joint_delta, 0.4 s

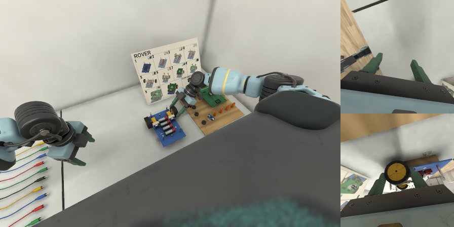R joints 77 50 -80 73 117 -59 -85, 517 -260 805, -1 64 -77, -100 -1 0, 63. L joints 102 40 -96 113 -99 82 135, 432 163 911, 1 0 -100, 88 -47 1, 78. Torso joints 462. Base. Camera 143 -34 1370, 52 -27 -81, -46 -89 0

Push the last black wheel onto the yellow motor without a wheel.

R502491498509492508517490 L500502500500500499498500 B500500500
